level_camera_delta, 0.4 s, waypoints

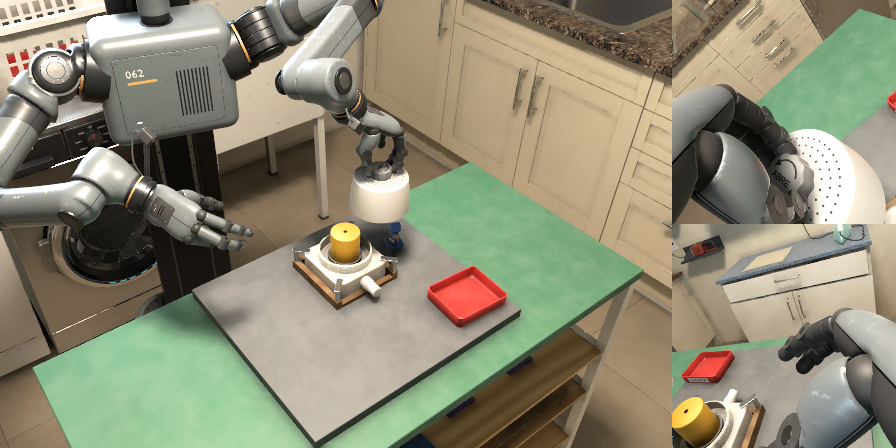R -183 721 891, 70 57 43, 53 -1 -85, 88, tips 17 -5 124, 28 99 125, 6 99 125, -13 40 67. L 84 701 1024, -1 100 -2, -86 -1 -50, 29, tips 17 -27 123, 26 -72 125, 6 -72 124, -14 -42 56. Camera 945, 0 63 77, 100 0 0

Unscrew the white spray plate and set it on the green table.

R500500499500499500499t500500501i500500500m500500500r500499500 L584541560501497500486t508451472i498529489m500526488r500500500
